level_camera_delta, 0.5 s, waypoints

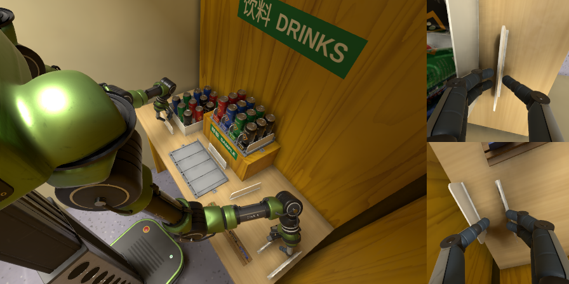R 326 897 226, 0 100 0, -33 0 94, 27, tips 0 -23 145, 12 22 147, -12 22 147. L -242 936 958, 13 99 8, -83 15 -54, 14, tips 0 16 146, 12 -15 147, -12 -15 147. Base. Camera 1010, 5 77 64, 100 -6 0

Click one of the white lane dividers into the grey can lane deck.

R500500500t500500500i500500500m500500500 L496518507500500500486t500490500i500509500m500509500 B500500500
